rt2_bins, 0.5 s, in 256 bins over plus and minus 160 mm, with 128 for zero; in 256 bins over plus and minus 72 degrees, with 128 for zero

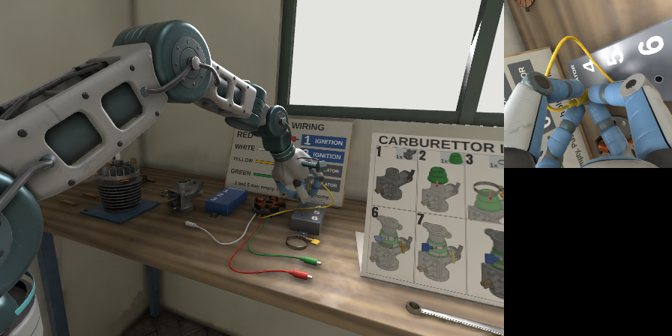R 779 -193 73, 59 -19 -79, -38 80 -47, 15, tips 0 -20 157, 14 0 154, 0 13 154, -18 0 156. Base. Camera 119 -434 316, 81 53 -25, 55 -83 4

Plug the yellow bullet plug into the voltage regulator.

0 128 128 124 128 128 128 237 128 128 128 128 128 128 128 128 128 128 128 128 128 128 128
